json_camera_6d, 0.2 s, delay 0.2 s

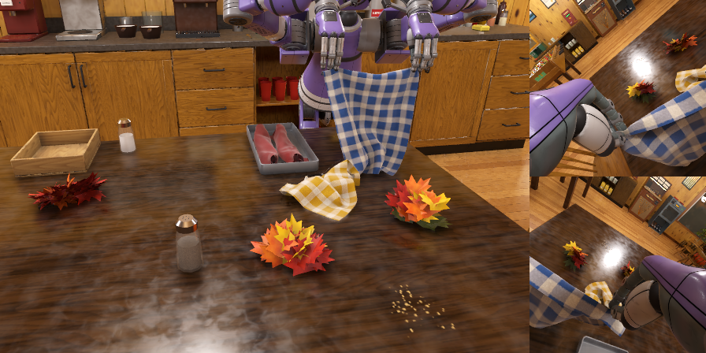R 183 -297 1099, 1 92 38, 2 38 -92, 0, tips 15 48 121, 21 56 125, 4 51 123, -13 50 122. L 403 -295 1103, 1 92 39, -2 -39 92, 0, tips 15 -44 122, 21 -56 125, 5 -55 123, -13 -54 122. Base. Camera 1258, 0 -90 -44
{"right": {"position": [0.183, -0.297, 1.099], "rotation": [1.000, -0.012, 0.012, 0.016, 0.381, -0.924], "gripper": 0.000, "thumb": [0.015, 0.048, 0.121], "index": [0.021, 0.056, 0.125], "middle": [0.004, 0.051, 0.123], "ring": [-0.013, 0.050, 0.122]}, "left": {"position": [0.403, -0.295, 1.103], "rotation": [-1.000, 0.017, -0.013, -0.019, -0.386, 0.922], "gripper": 0.000, "thumb": [0.015, -0.044, 0.122], "index": [0.021, -0.056, 0.125], "middle": [0.005, -0.055, 0.123], "ring": [-0.013, -0.054, 0.122]}, "base": [0.000, 0.000, 0.000]}

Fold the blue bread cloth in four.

{"right": {"position": [0.159, -0.322, 1.088], "rotation": [1.000, -0.011, 0.013, 0.016, 0.382, -0.924], "gripper": 0.000, "thumb": [0.017, 0.058, 0.116], "index": [0.020, 0.044, 0.120], "middle": [0.004, 0.050, 0.123], "ring": [-0.013, 0.050, 0.122]}, "left": {"position": [0.379, -0.321, 1.093], "rotation": [-1.000, 0.017, -0.013, -0.019, -0.385, 0.923], "gripper": 0.000, "thumb": [0.017, -0.057, 0.116], "index": [0.020, -0.047, 0.121], "middle": [0.005, -0.053, 0.122], "ring": [-0.013, -0.054, 0.122]}, "base": [0.000, 0.000, 0.000]}
